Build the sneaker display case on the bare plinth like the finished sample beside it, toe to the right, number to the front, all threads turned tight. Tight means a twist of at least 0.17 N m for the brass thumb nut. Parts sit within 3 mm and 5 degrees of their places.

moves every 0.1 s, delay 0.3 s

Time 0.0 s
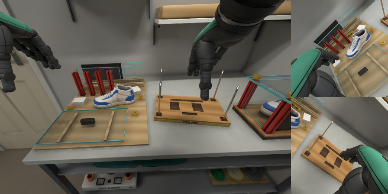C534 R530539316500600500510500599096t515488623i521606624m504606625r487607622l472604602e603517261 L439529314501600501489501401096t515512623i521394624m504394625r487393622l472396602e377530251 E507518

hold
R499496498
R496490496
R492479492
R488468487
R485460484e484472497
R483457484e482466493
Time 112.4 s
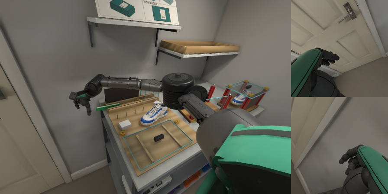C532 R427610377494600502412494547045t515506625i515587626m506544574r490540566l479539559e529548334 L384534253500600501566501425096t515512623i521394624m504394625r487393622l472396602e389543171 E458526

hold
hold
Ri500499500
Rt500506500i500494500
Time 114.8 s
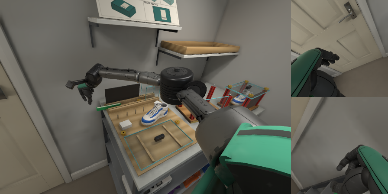C531 R431600387502600507422497563015t515526624i515567625m506543574r490540566l478539560e527543334 L384535253500600501567501425096t515512623i521394624m504394625r487393622l472396602e390543172 E458526

R515511518505518494500
R512526515505518494500
R507537510504517494500
R503538505503512496500
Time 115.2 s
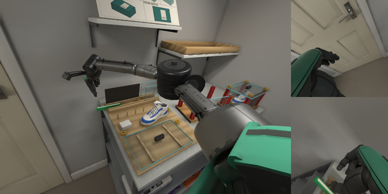C531 R438594396512598513440497580015t515526624i515567625m506543574r490540566l478539560e524538333 L384535253500600501566501425096t515512623i521394624m504394625r487393622l472396602e390543172 E458526

R501529502502506497500
R501516501
hold
hold
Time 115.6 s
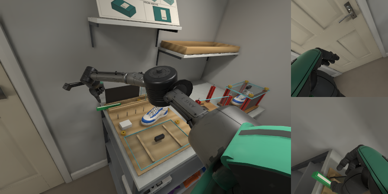C531 R441607400521597514457497590015t515526624i515567625m506543574r490540566l478539560e516543330 L384535253500600501567501425096t515512623i521394624m504394625r487393622l472396602e390543171 E458526

hold
R500506500500500501500
R500513500
R500521499
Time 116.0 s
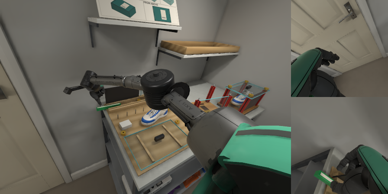C531 R441610400522596514458496590015t515526624i515567625m506543574r490540566l478539560e514546330 L384535253500600501566501425096t515512623i521394624m504394625r487393622l472396602e390543172 E458526

R499524499
R500522500
R500515500
R500506500
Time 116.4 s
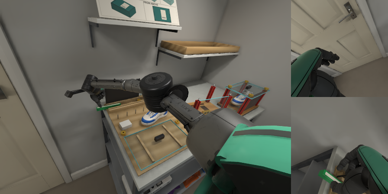C531 R441616399521597514458496590015t515526624i515567625m506543574r490540566l478539560e514548330 L384535253500600501566501425096t515512623i521394624m504394625r487393622l472396602e390543172 E458526

hold
hold
R500500500t500504500i499499500
Rt501506500i500496500
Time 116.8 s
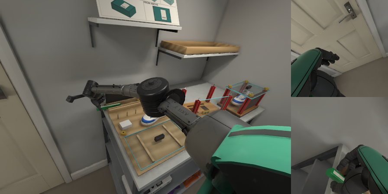C531 R441621400521597514458496591015t515526624i515567625m506543574r490540566l478539560e512552328 L384535253500600501567501425096t515512623i521394624m504394625r487393622l472396602e390543172 E458526

Rt500506500
Rt500505500i500496500
Rt500504500i500496500
Rt500504500i500496500
Rt500504500i501496500
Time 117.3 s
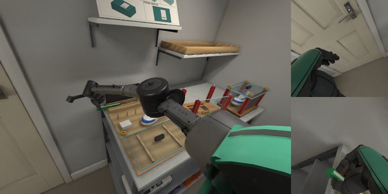C531 R441621400521597514458496591008t515531624i515564625m506543574r490540566l478539560e512552328 L384535253500600501566501425096t515512623i521394624m504394625r487393622l472396602e390543172 E458526

Rt500501500i500499500
Rt501505498i501495498r500500499l501500499
Rt501510496i501490496m500500497r500500497l501500497
R500498500t501514495i502487495
